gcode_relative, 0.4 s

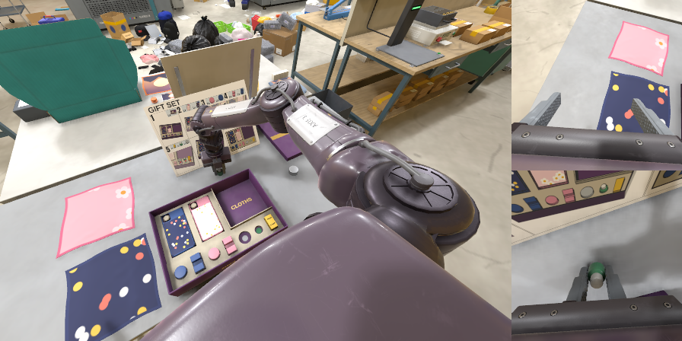R 588 -260 24, 0 0 -100, -42 -91 0, 25. L 411 403 237, 64 0 -77, 0 -100 0, 110. Base. Head -41 53. Camera 112 -49 698, 45 -39 -80, -66 -75 0

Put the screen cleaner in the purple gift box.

T1 G91 G1 X-3.4 Y0.1 Z62.9 A-0.3 B-0.2 C0.0 S22.9
